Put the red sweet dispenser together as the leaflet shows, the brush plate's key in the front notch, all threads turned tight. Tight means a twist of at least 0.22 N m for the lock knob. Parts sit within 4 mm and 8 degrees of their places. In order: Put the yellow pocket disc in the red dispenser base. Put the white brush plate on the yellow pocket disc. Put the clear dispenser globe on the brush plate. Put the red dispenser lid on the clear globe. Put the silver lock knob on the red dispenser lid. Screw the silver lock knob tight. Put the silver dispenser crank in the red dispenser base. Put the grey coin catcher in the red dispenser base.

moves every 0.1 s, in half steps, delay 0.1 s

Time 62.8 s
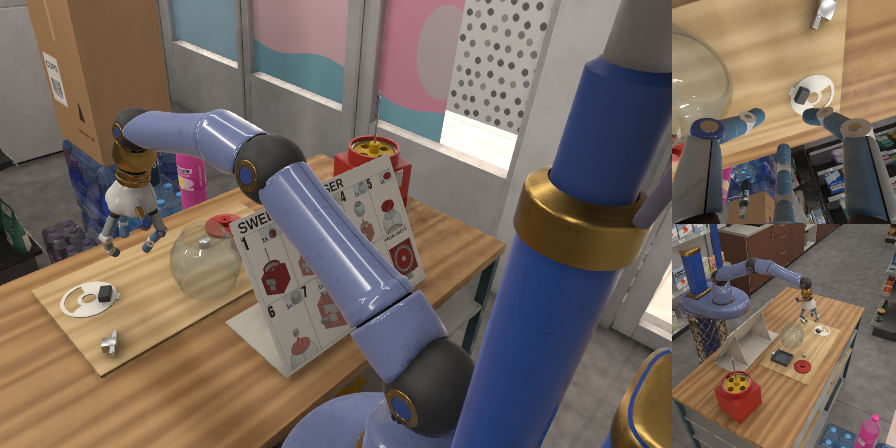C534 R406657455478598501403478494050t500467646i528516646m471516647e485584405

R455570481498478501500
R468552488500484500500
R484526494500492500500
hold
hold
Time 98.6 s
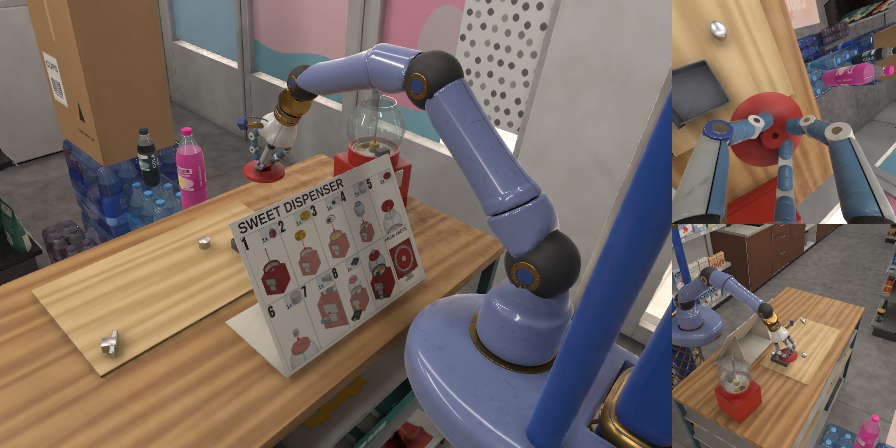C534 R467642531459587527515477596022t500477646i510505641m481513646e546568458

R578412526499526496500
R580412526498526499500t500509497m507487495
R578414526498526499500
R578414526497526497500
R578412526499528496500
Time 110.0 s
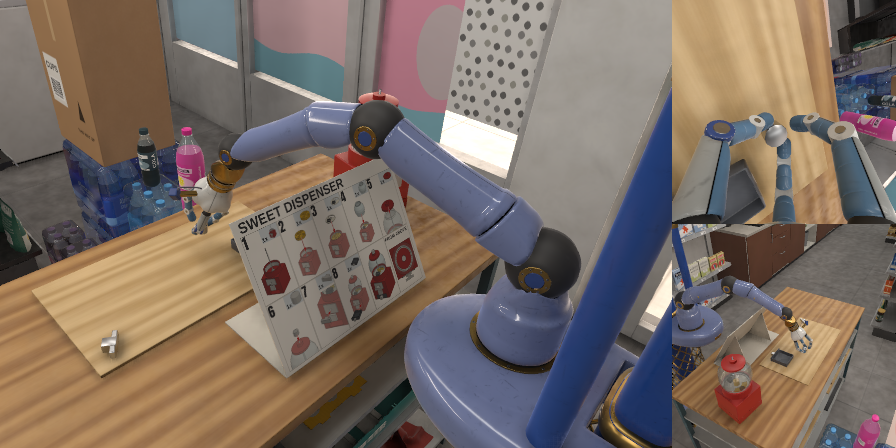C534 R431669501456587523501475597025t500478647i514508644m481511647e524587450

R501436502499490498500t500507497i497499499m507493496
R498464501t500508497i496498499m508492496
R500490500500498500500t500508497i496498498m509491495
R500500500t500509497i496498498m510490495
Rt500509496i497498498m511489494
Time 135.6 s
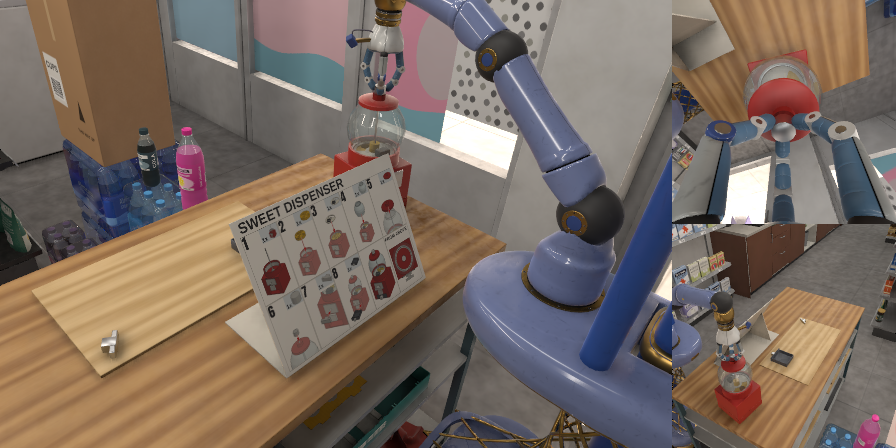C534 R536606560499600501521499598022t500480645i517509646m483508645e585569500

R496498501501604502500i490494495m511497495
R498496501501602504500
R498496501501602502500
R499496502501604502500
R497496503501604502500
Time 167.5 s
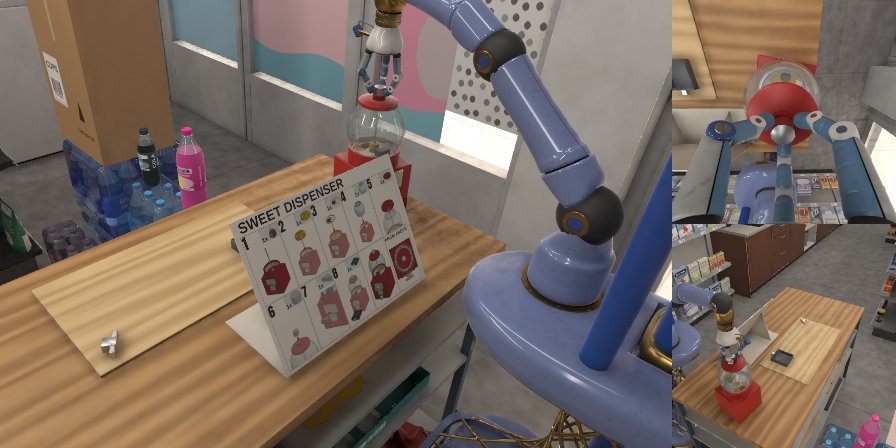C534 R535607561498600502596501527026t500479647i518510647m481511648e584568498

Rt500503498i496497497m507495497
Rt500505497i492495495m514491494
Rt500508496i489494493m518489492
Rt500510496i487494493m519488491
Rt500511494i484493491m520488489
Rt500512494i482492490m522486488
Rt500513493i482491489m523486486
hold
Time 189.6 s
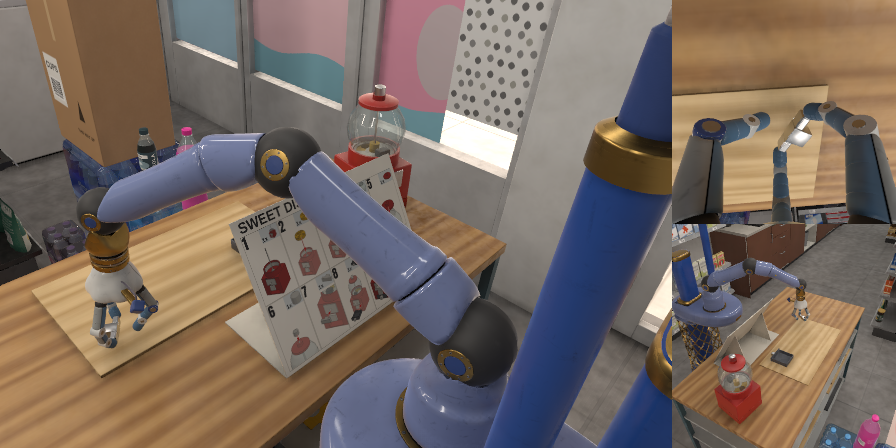C534 R413674421494600499403494478050t500474643i534513646m466513645e491581408

R500388500500526500500
R500388500500528500500
R498394501500526500500
R500416500499520498500
R500440500499514498500
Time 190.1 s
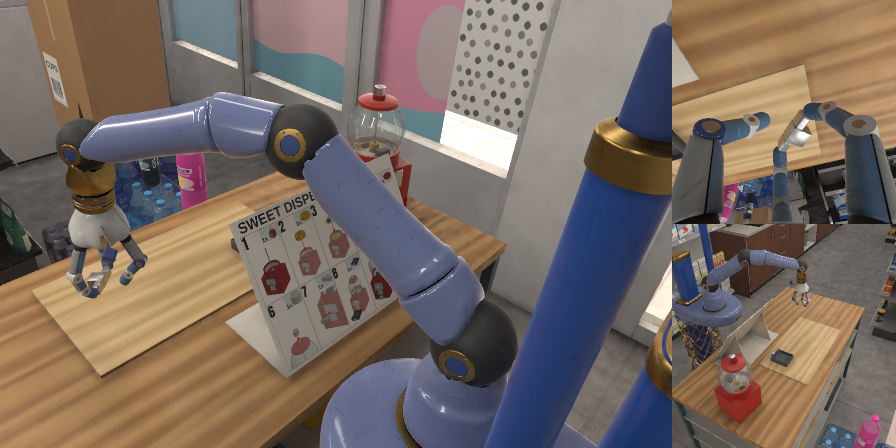C534 R413644421494600501400494502050t500474643i534513646m466513645e495571402

R500468500500508500500
hold
hold
hold
hold
hold
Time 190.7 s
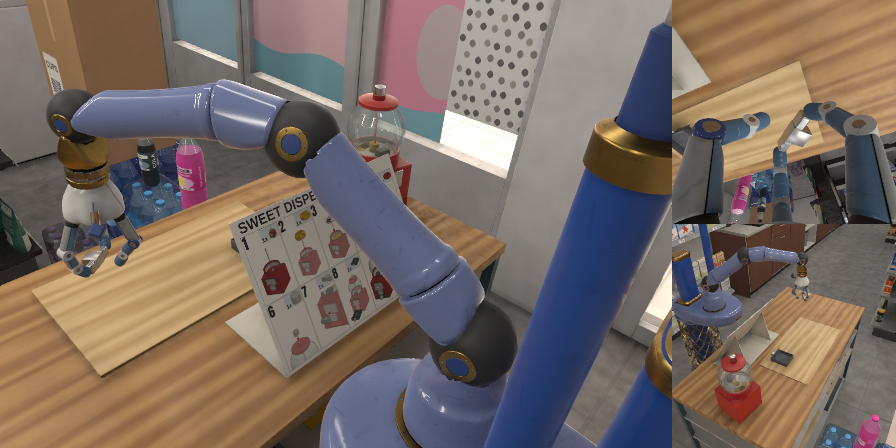C534 R413636421494600502401494509050t500474643i534513646m466513645e495570401

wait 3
B500499500
B500493500
B499484500
B498476501
B498468501
B498461501
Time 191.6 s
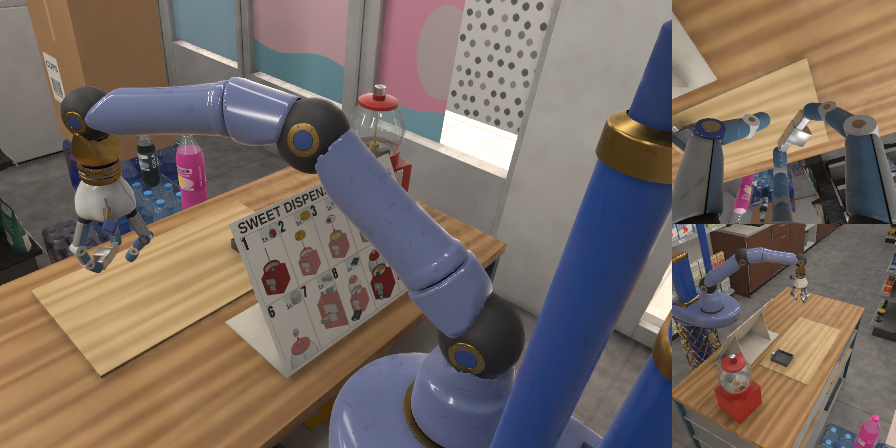C534 R418636425494600502401494509050t500474643i534513646m466513645e500570405

B498454501
B497449501
B496446501
B497444501
B497443501
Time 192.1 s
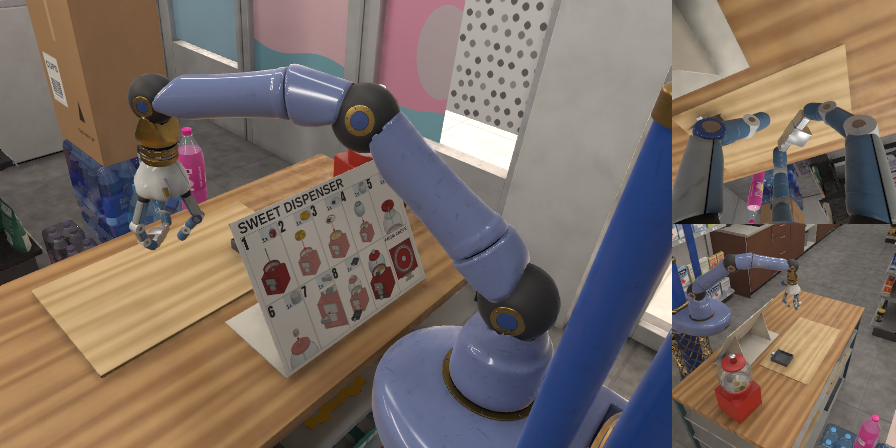C534 R436636442494600502401494509050t500474643i534513646m466513645e518570423

B497443501
B497446501
B497449501
B497453501
B497459501
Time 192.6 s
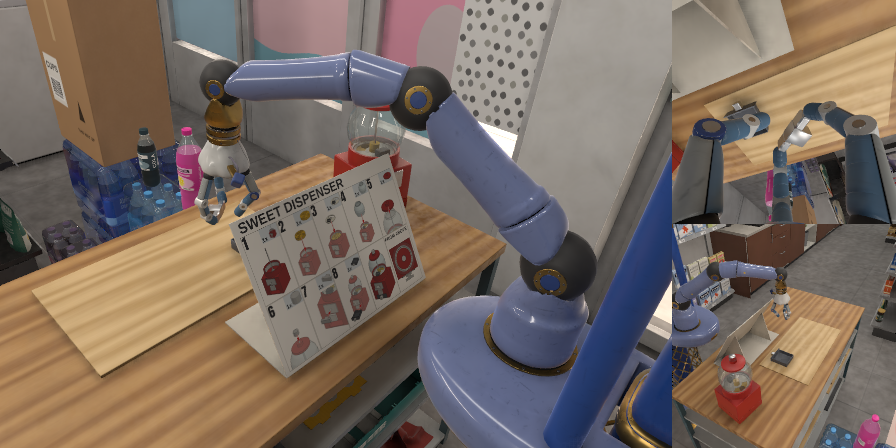C534 R458636463494600501401494508050t500474643i534513646m466513645e540570444

B498466500
B499474500
B499482501
B499491500
hold
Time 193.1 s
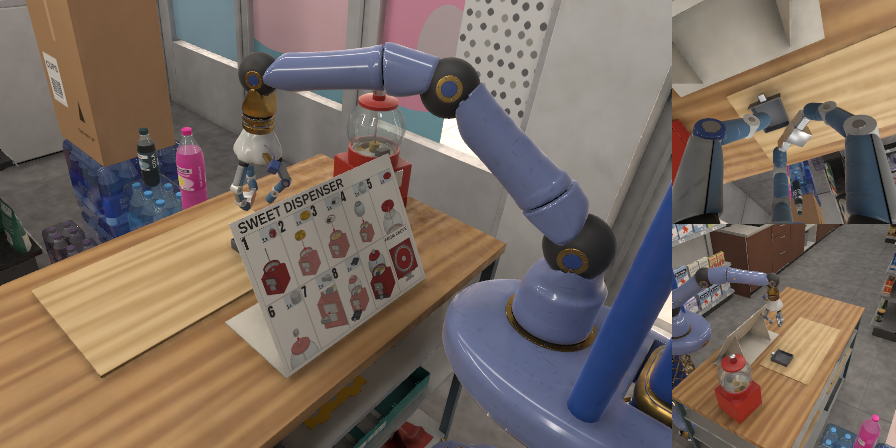C534 R470636475494600501400494508050t500474643i534513646m466513645e552570455

hold
hold
hold
hold
hold
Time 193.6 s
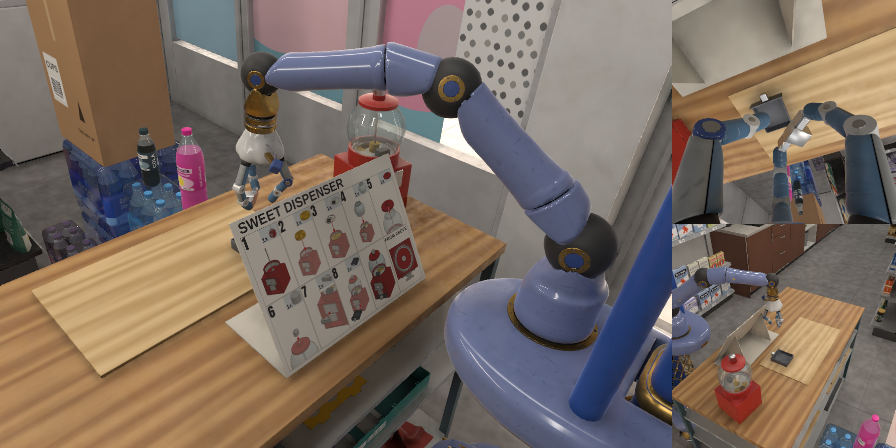C534 R471636475494600501400494508050t500474643i534513646m466513645e553570456

hold
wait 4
R517470510500506500500
R537438521500514500500
R554416531501518502500
R564408536500520500500
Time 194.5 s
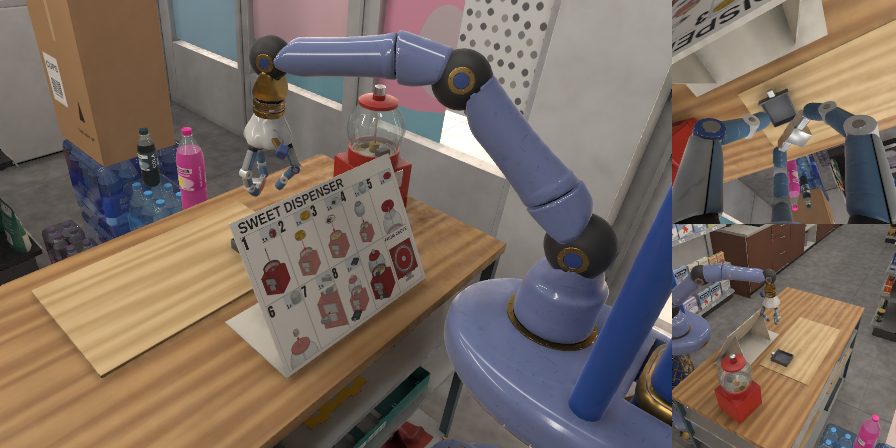C534 R476627478494600502401494515050t500474643i534513646m466513645e557566456

R576416543502522499500
R586430549502524499500
R598452556500524500500
R606476560500522500500
R610490561500522500500
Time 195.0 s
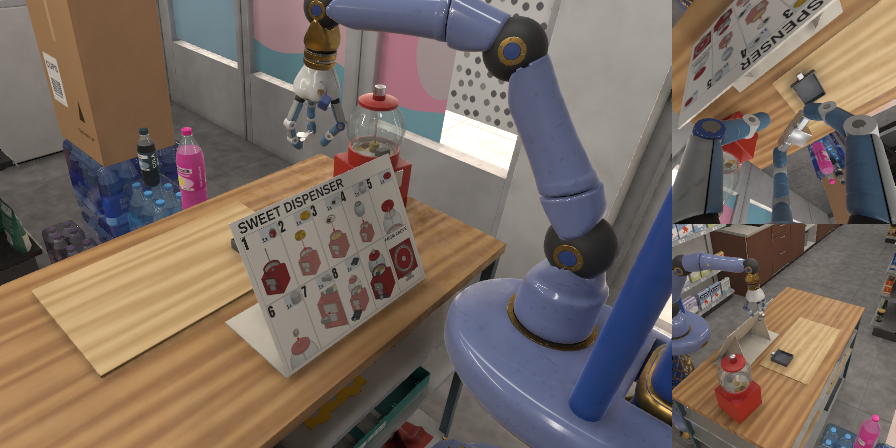C534 R499609491493600505407492535050t500474643i534513646m466513645e574553454

R609496559500522500500
R608502560500520500500
R606508560500522500500
R603524557500524500500
R598546554502524499500
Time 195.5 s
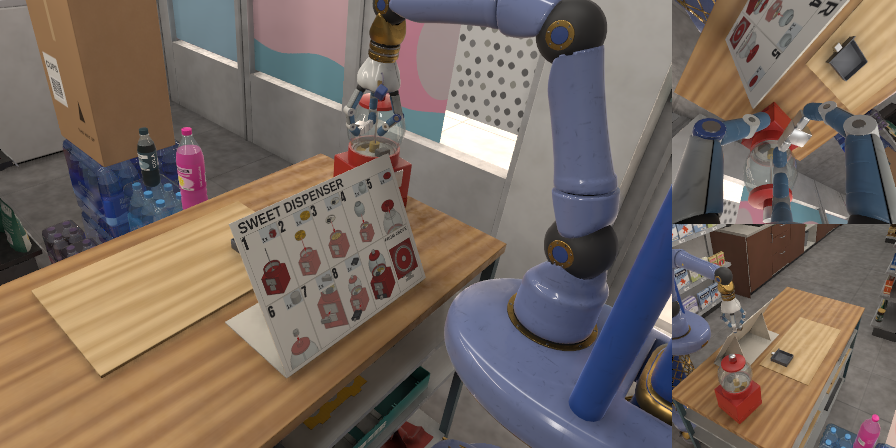C534 R529610508493600506416491554050t500474643i534513646m466513645e592545449

R584568548502524499500
R571588541500524500500
R558600532501522502500
R548608524502520501500
R543610521502520501500
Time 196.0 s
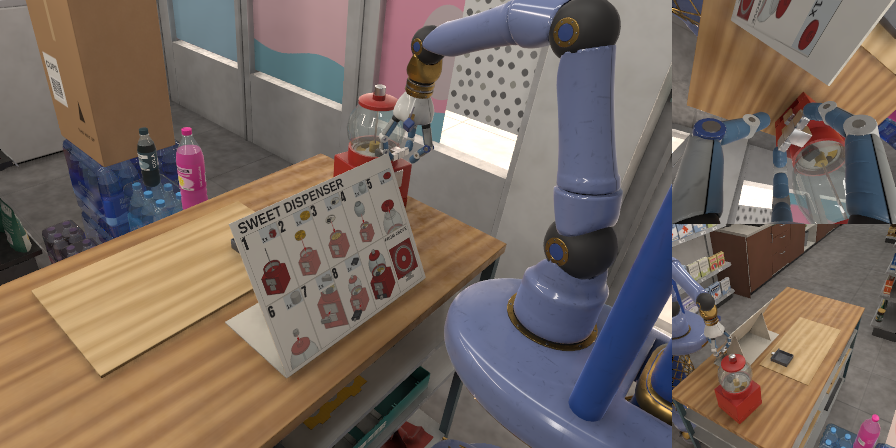C534 R550634519493599508431490571050t500474643i534513646m466513645e597544451

R537608521502520501500
R525592522502516501500
R507574525502510499500
R491556527
R483542528
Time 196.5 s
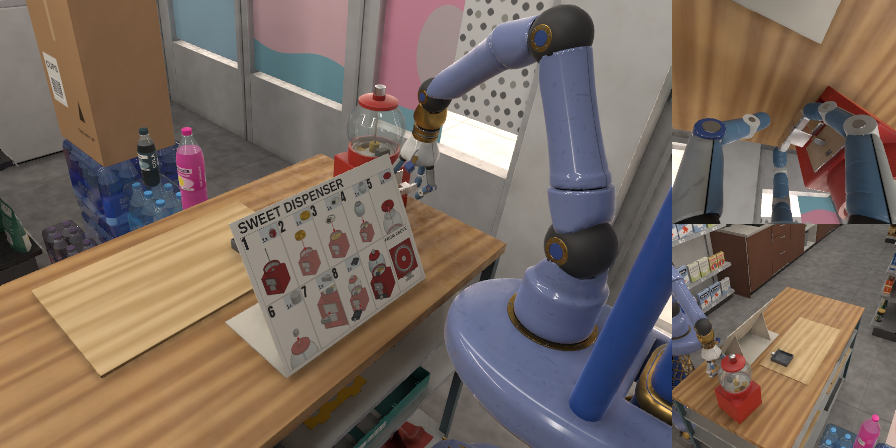C534 R556659526494599509441489580050t500474643i534513646m466513645e594549462

R488524516501500502500
hold
hold
hold
hold
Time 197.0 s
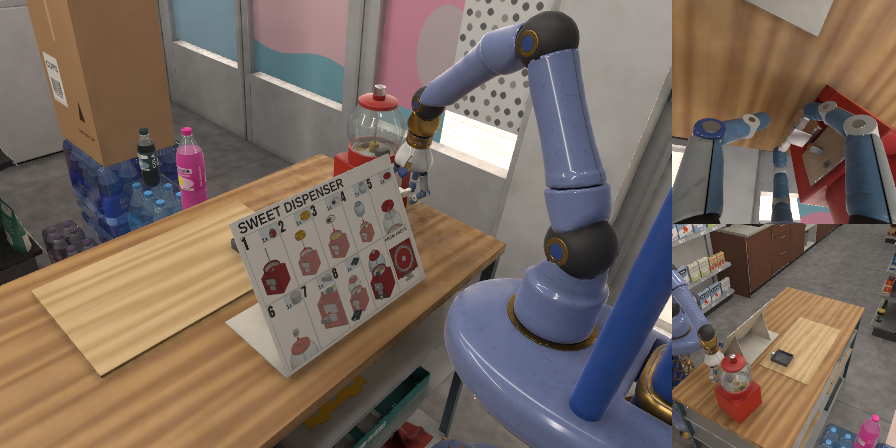C534 R554664529493599510442488580050t500474643i534513646m466513645e591553467

hold
R500498500
hold
R501498502
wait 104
R502498501502500499500
R504498505504502499500
R502498508504502501500
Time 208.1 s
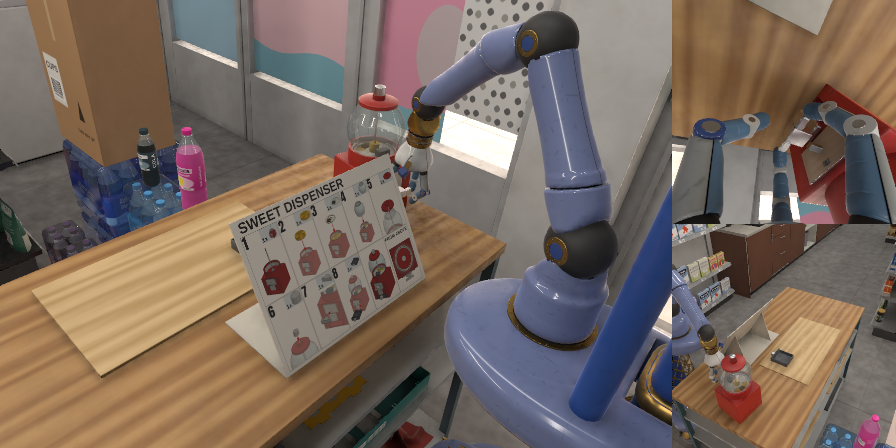C534 R554663529493599510442488580050t500474643i534513646m466513645e592553467

R502500508504502501500
R503500510504502501500
R501498510
R498498509502502499500
R494500508
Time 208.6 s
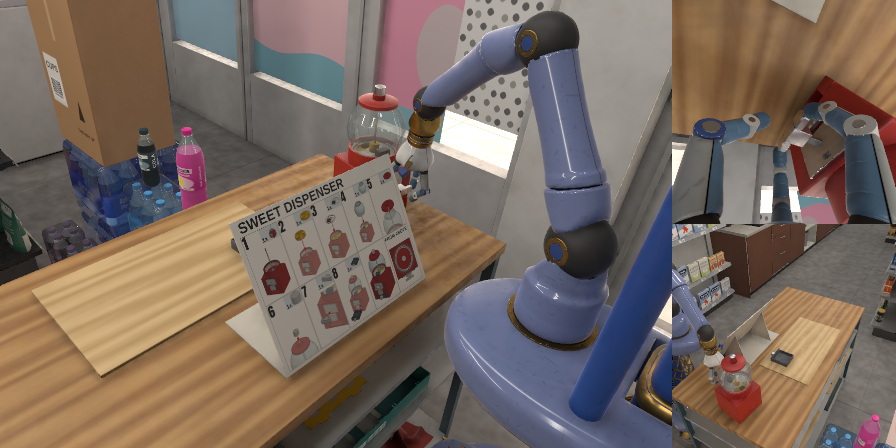C534 R555663532493599514443485581050t500474643i534513646m466513645e591553467

R492500508
R494500510
R494498508
R494498508
R494500508
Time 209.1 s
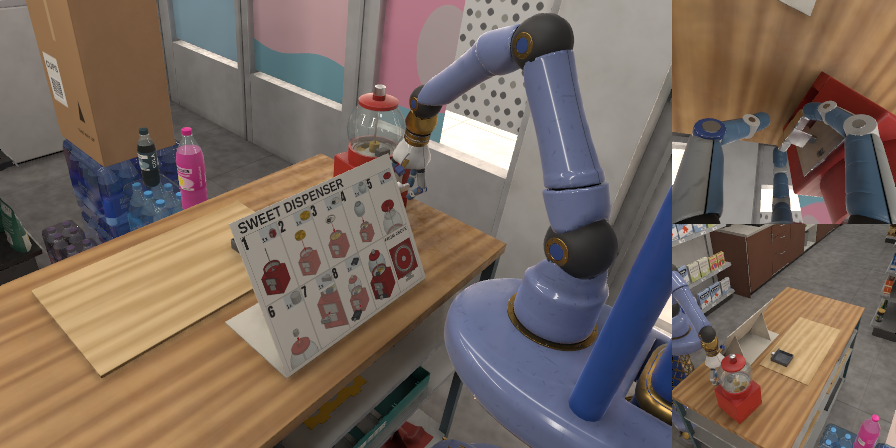C534 R553663534494599514444485581050t500474643i534513646m466513645e590554469

R494500508
R494500508
R494500510
R496500507
hold
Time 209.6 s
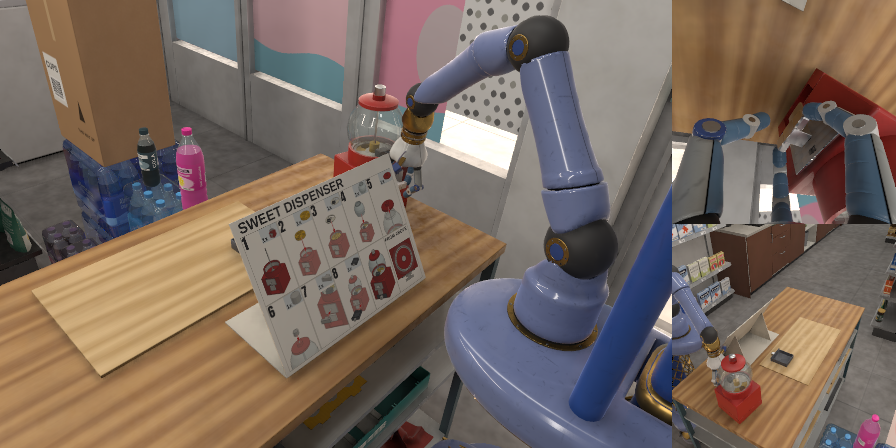C534 R552663537494599514444484581050t500474643i534513645m466513645e589556470

hold
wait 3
R499502502
hold
hold
hold
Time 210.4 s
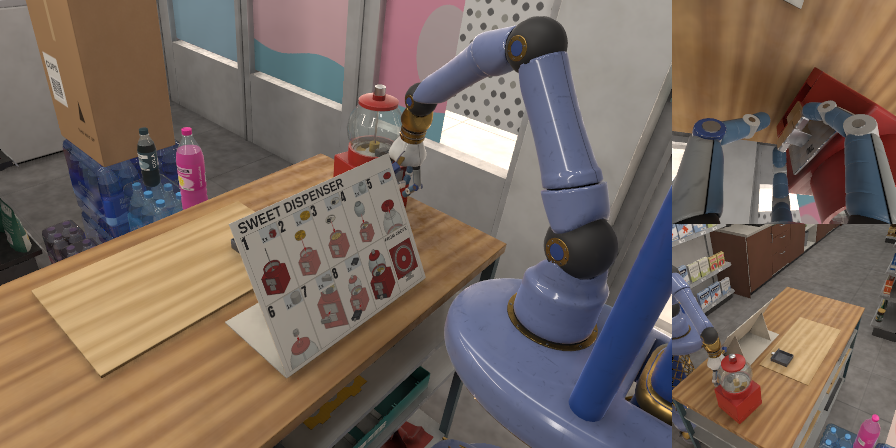C534 R551663537493599515444484581050t500474643i534512645m466513645e589556471

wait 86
Rt500499500i484498496
R500500500500502500500t500494501i490501498m511501498
Rt500486503i500507501m501506501
Rt500481503i507511501m494510501
Rt500484502i508512501m492509501
R500498500i507509500m493509500
R505488495i503504500m496504500
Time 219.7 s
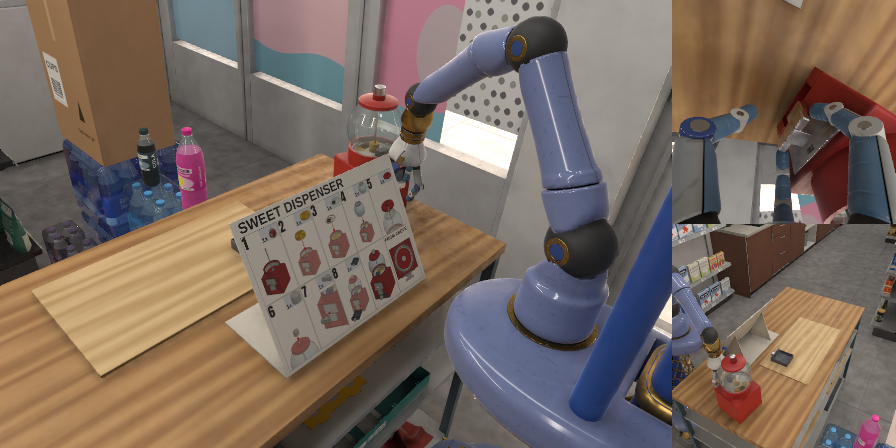C534 R551663537494599515444484582072t500455647i539521646m461521646e589556470

R509476489500498500500i502503500m499502500
R518470474
R527470462i500499500
R528474459500500500500
R524478466
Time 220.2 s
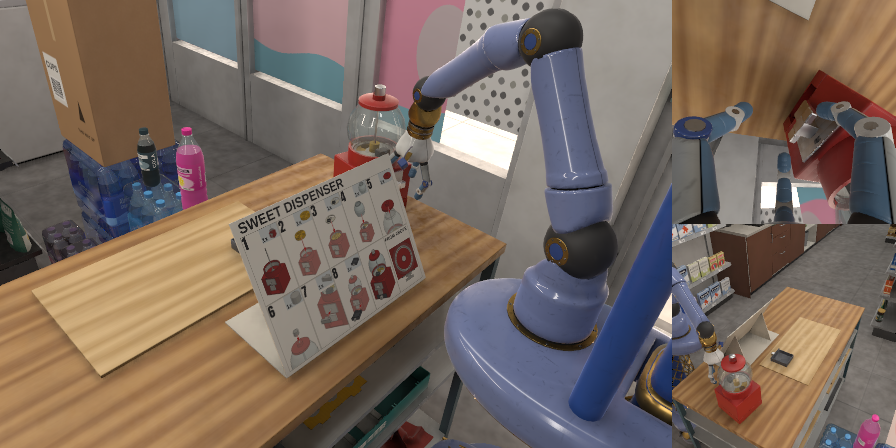C534 R555657532493599515444484581081t500452647i542525646m458525646e593551464

R514488482
R505496495
hold
hold
R500466500t500506500i495497500m505497500
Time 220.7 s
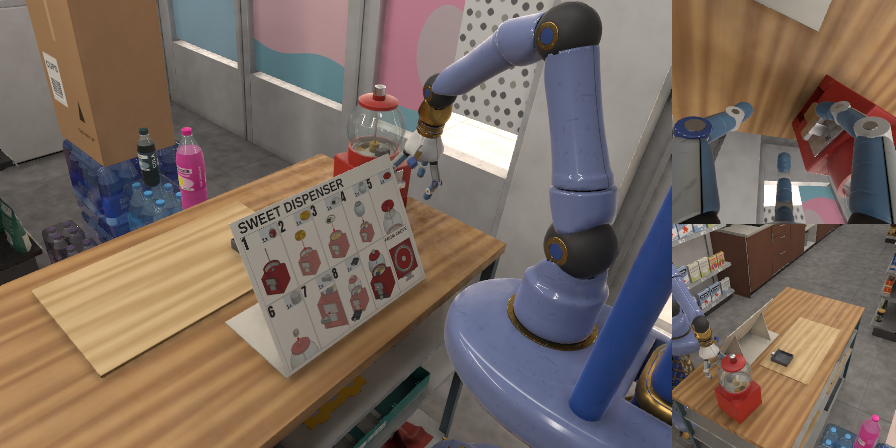C534 R559654527493599515444484581081t500452647i542524646m458525646e595548459

R500428500498498501500t500511500i490494500m510494500
R500400500498496499500t500512500i490494500m510494500
R498386501498496499500t500512500i490494500m510494500
R489382497498496499500t500512500i490494500m510494500
R476386490498494499500t500511500i490494500m510494500
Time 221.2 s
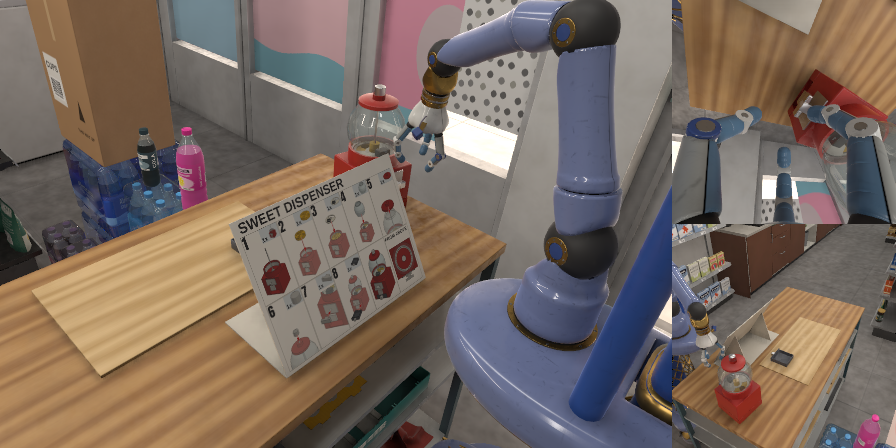C534 R558634527493599514442485580057t500465647i532518646m468519646e599544452

R452402476498494499500t500505500i496498500m505497500
R427424460498496499500t500503500i496498500m504498500
R407454449495496497500t500503499i497499499m502499499
R395478444496494499500t500507498i492496498m507496498
R393494442498494499500t500501500i499500500m500499500
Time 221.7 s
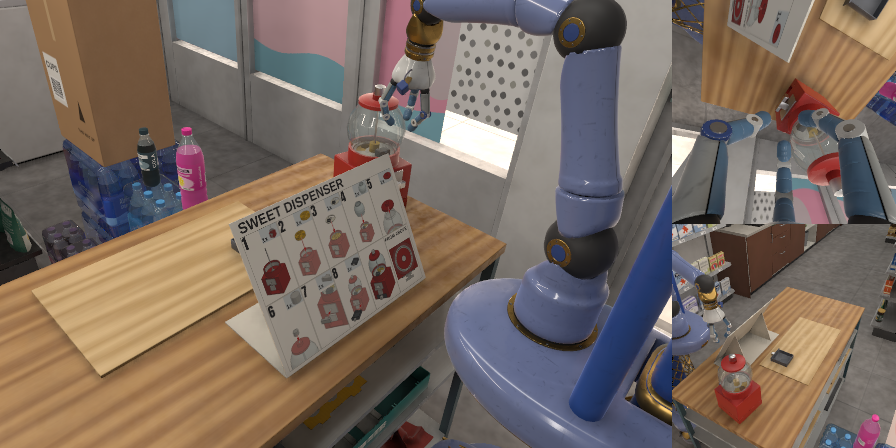C534 R543610518494599511438488577036t500475647i523513646m477513646e596543448

R394500440498496499500t500503499i496498499m504498499e463514516
R392502440498496501500t500497501i502501501m499501501
R393500442498496501500
R392500438498496501500
R394504440498496501500
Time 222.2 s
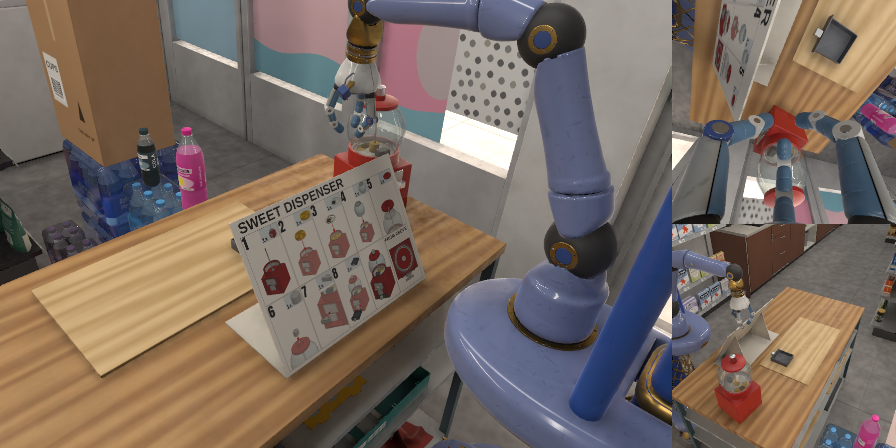C534 R514609502496599509434490575031t500477646i520512646m480512646e584548452

R397512441498494501500
R400528444498494501500
R415558453498494501500
R436584464498494501500
R463602479499496502500
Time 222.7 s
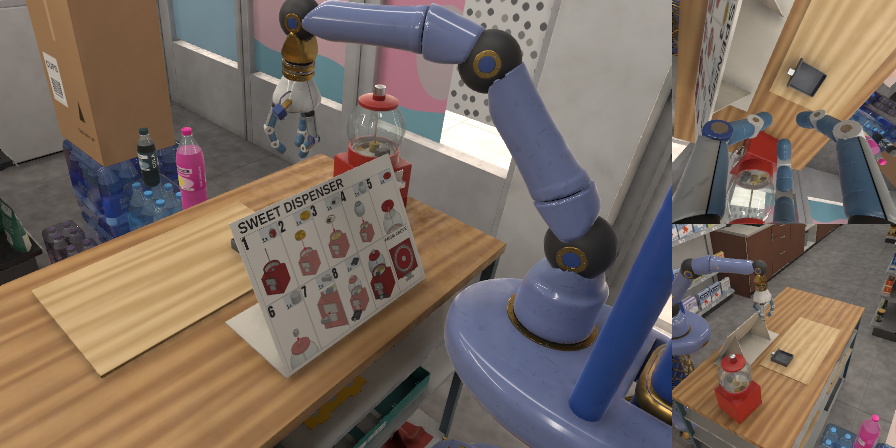C534 R486616487496600507431492572032t500476646i521512646m479512646e564559454

R483616492499496502500
R498620499498496501500
R502622501498496501500
R502620501499496502500
R504614501498496501500
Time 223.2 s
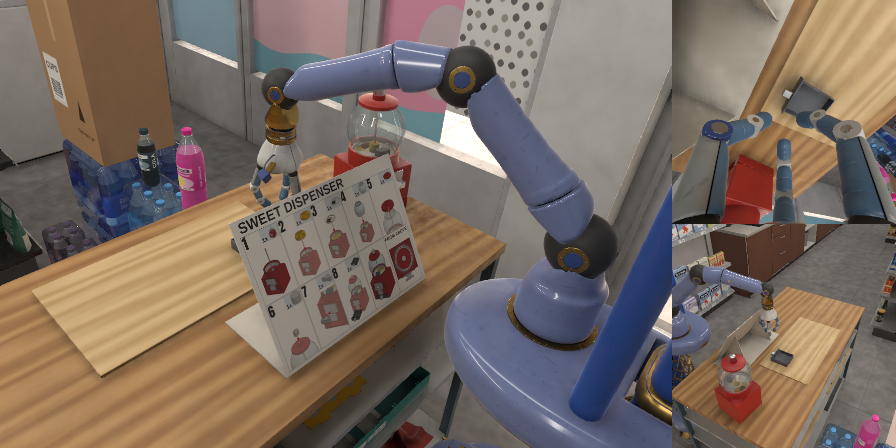C534 R480648483497600505428494569033t500476646i521512646m479512646e557566457

R504592501498496501500
R502568501
R502536501
hold
hold
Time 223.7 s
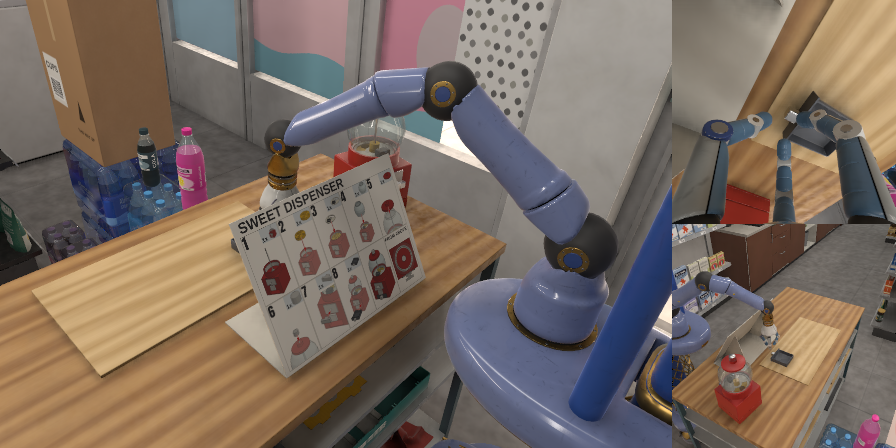C534 R480670484496600504426495568033t500476646i521512646m479512646e553573460

hold
R498526507
R496550509500504500500
R496556507e486532516
R499550502e490526515
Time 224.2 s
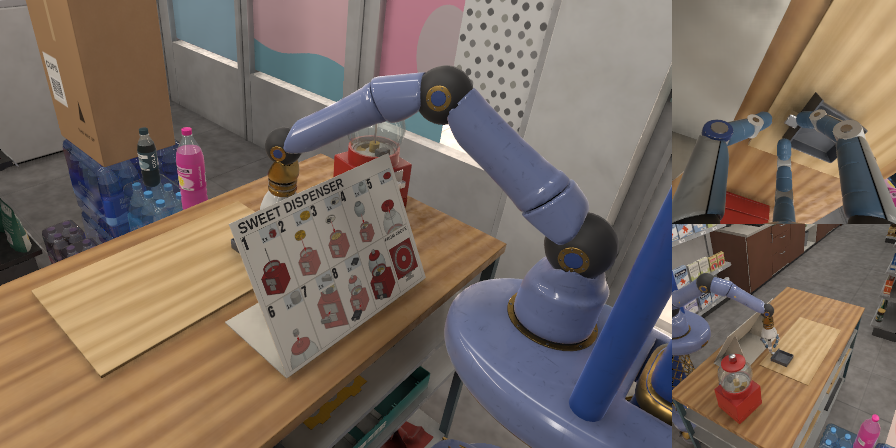C534 R480676485496600504427495569033t500476646i521512646m479512646e551576461

R502528499e493512506
R502508499e498502501
hold
hold
Rt500503500i498499500m502499500
R500500500t500505500i496498500m504498500
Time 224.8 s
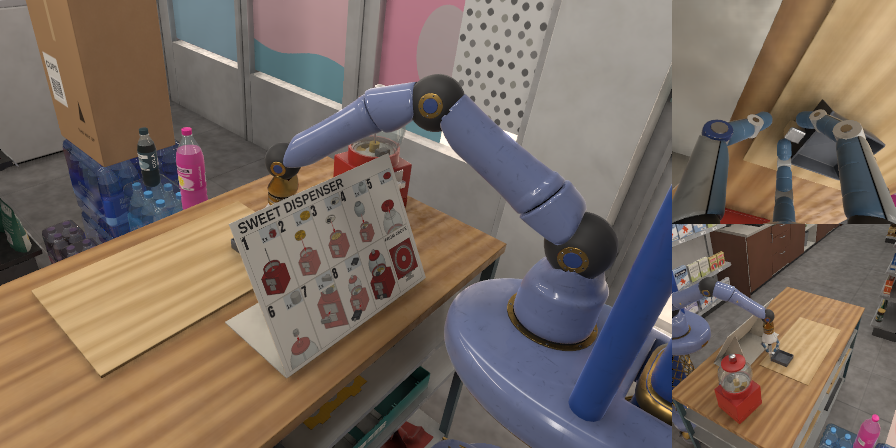C534 R480682485496600504428495569033t500476646i521512646m479512646e550579463

R498500501
Rt500505500i496498500m504498500
Rt500505500i496498500m504498500
Rt500505500i496498500m504497500
Rt500505500i501500500m499500500
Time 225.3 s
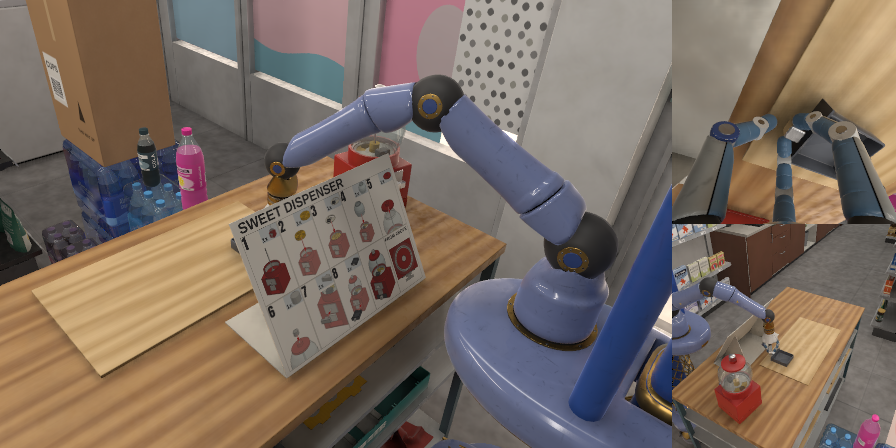C534 R480682485496600504428495569022t500483647i517510647m483510647e549580463

Rt500505500i501500500
Rt500505500
Rt500505500
Rt500505500
Rt500505500
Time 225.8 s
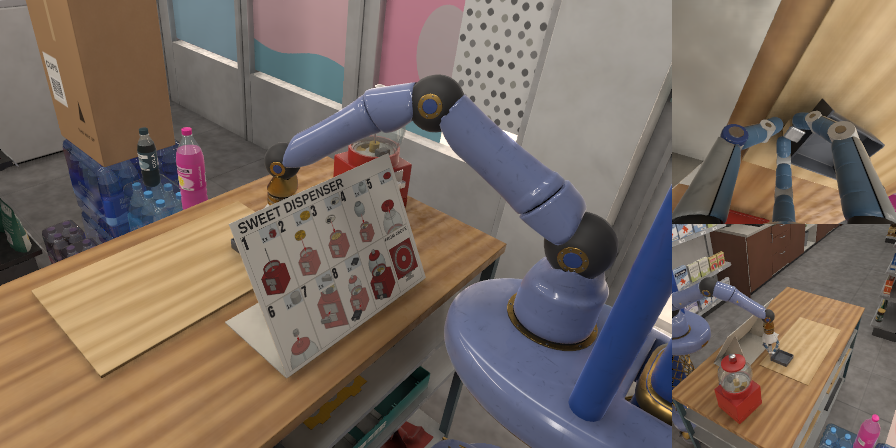C534 R480682485496600504428495569017t500490647i518510647m482510647e549580463

Rt500501499i496498499m503499499
Rt500506496i489494495m511494495
Rt500502500i495498500m504498500
Rt500504499i494498498m506498498
Rt500509495i486494493m513494493
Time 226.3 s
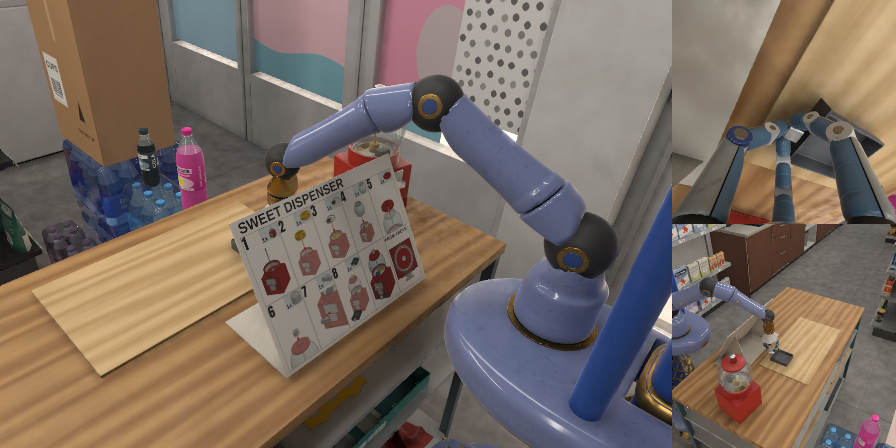C534 R480682485496600504428495569011t500495645i516508646m484508646e549580463

Rt500515490i479489486m521489486
Ri479489486m521489487
R501498502t500512492
R499498502m520490488
Ri480491488
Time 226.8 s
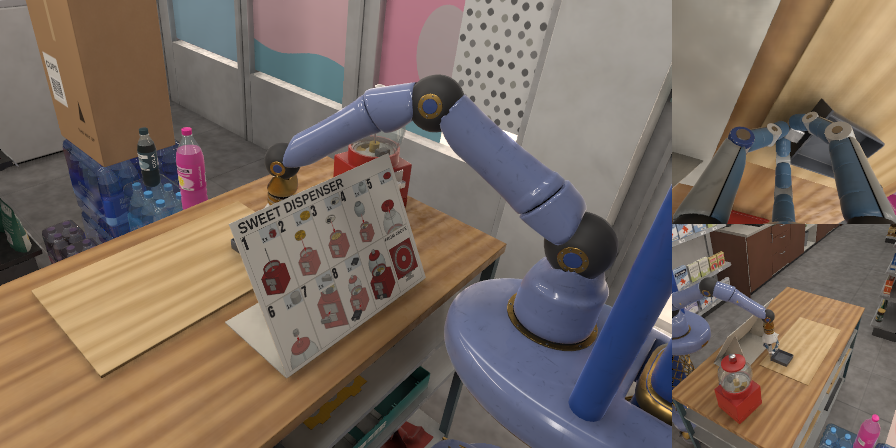C534 R480682485496600504428494569008t500498644i515507646m485508645e549580463

R498500501
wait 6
Ri479491488m521491488
hold
hold
R500472500
R500442500
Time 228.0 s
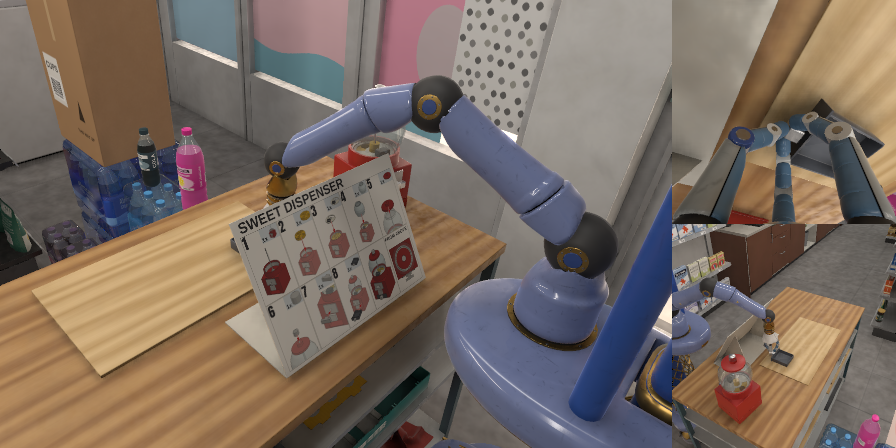C534 R479682485496600504428495569008t500498644i515507646m485508646e549580463

R500418500
R501404502
R501394502
R500392500
R500410500
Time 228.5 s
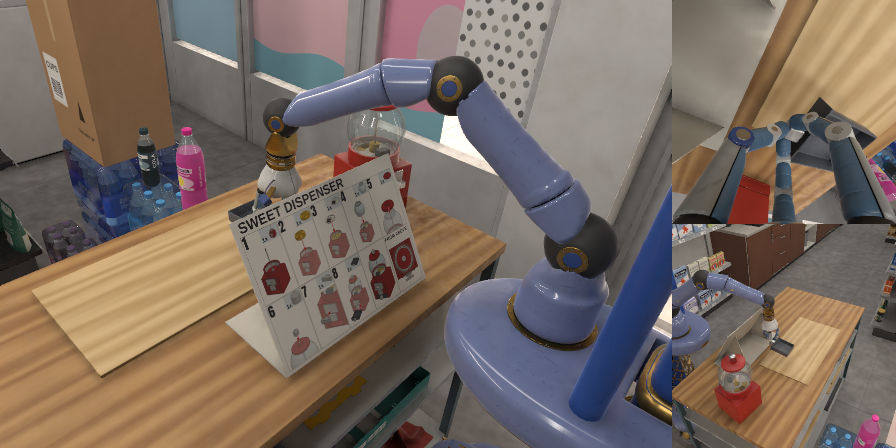C534 R479657486496600504428494569008t500498644i515507646m485508646e555571460

R498434501
R498466501
R500490500t500511494i478492487m521492488
hold
hold
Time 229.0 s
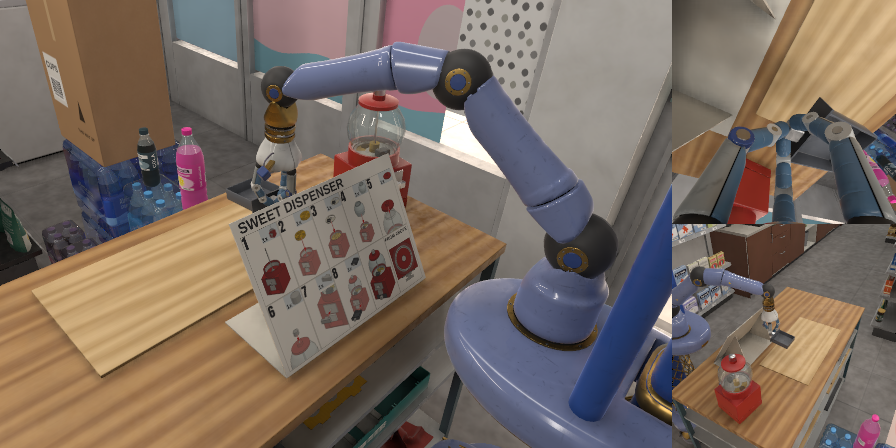C534 R479645486496600504428494569008t500498644i515508646m485508646e557567458

R500464500
R500424500
R500396500498502501500
R500384500498502499500
R511380503499502498500
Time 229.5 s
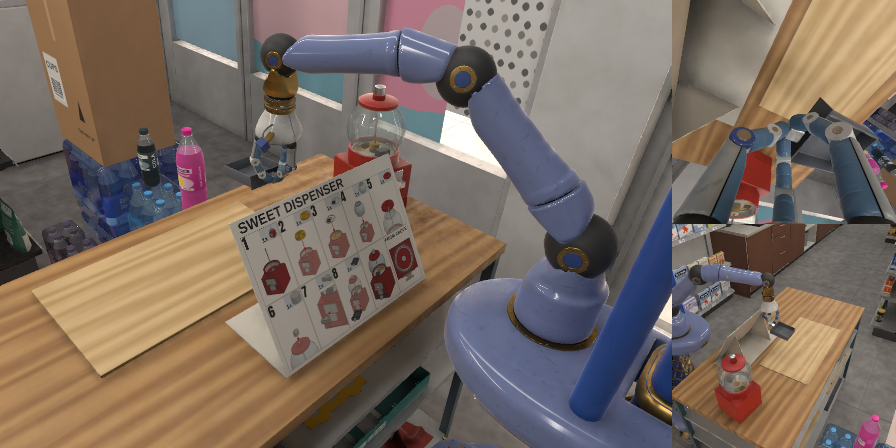C534 R479627486496600503428495570008t500498644i515508646m485508646e558565457

R529384507499502498500
R558402515497502497500
R585426524497504497500m522492487
R608456531
R621478531499502498500
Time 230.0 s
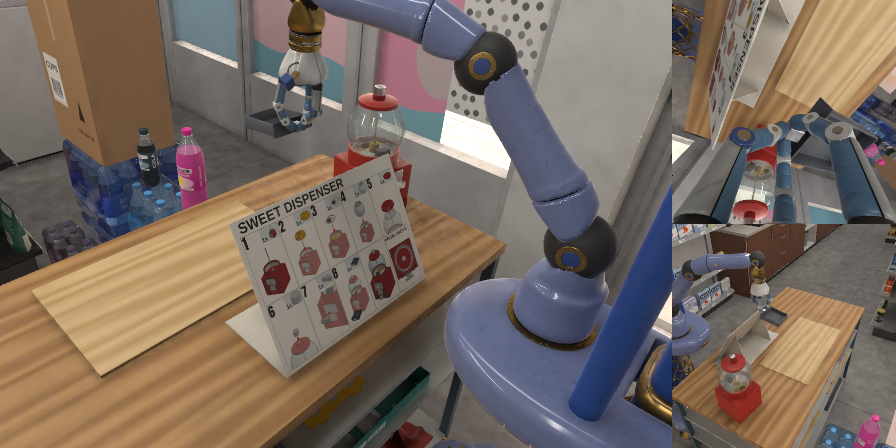C534 R494601490497600502430497571008t500499644i515508646m485509646e565559455

R621492531
R621498533497502497500
R623498533
R623498533499502498500
R622498531499502496500
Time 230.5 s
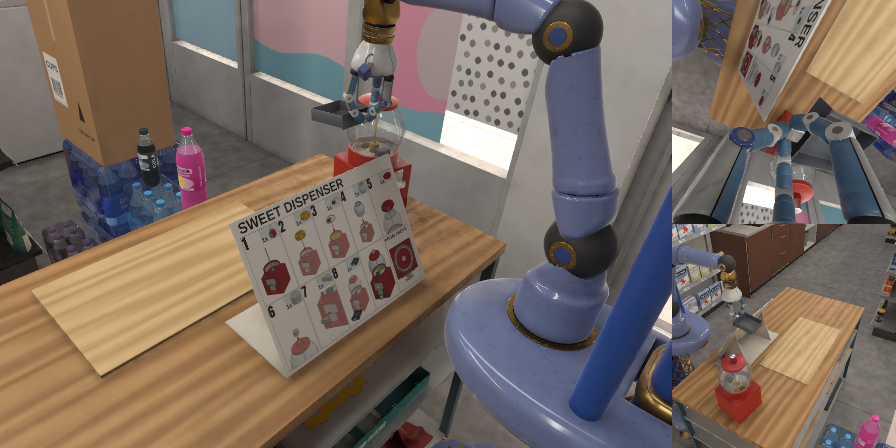C534 R528600498498600501431498572008t500499644i515508646m485509646e590545448

R622500531499502496500t500510494i477492486
R619504534499502496500
R617512532499502496500
R607538529499504496500
R592568525
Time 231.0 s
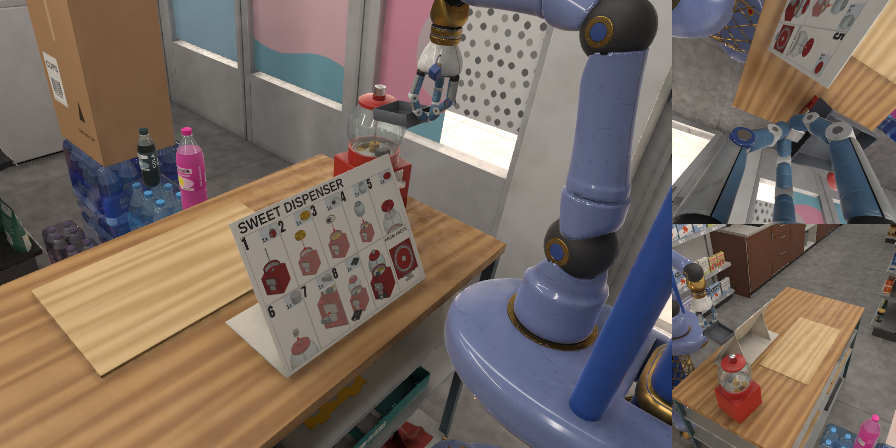C534 R561603506500600500432500574008t500499644i515508646m485509646e603540438

R562594516499502498500
R534612509499502498500
R513620503499502496500
R502624499
R498622501499502498500
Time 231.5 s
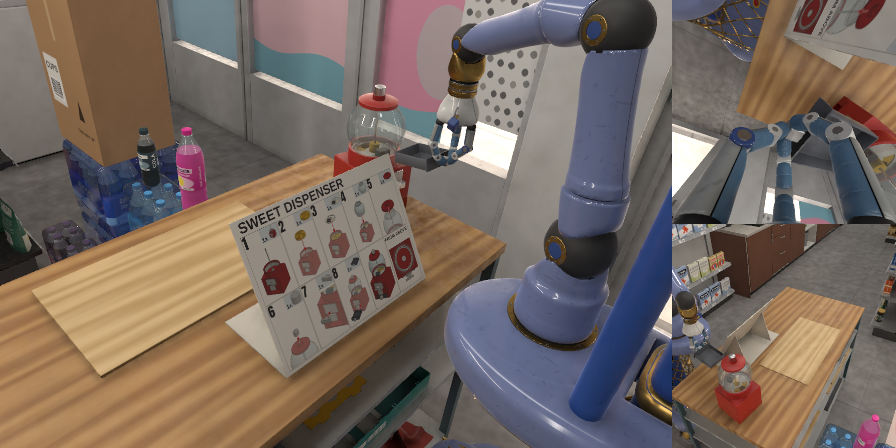C534 R573632510502600498434503575008t500499644i515508646m485509646e604541441

R500624500
R500622500502502499500e481522561
R498618501502502499500e481528567
R490598509
R482576519
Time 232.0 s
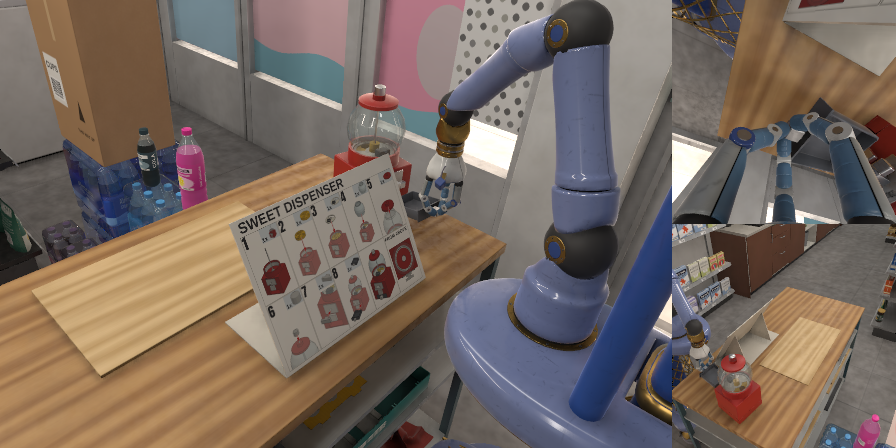C534 R573665510503600497435505576008t500499644i515508646m485509646e598546458

R479552529
R477536531t500509495i476493486m523492487
R482518519
R493506506500502500500
hold
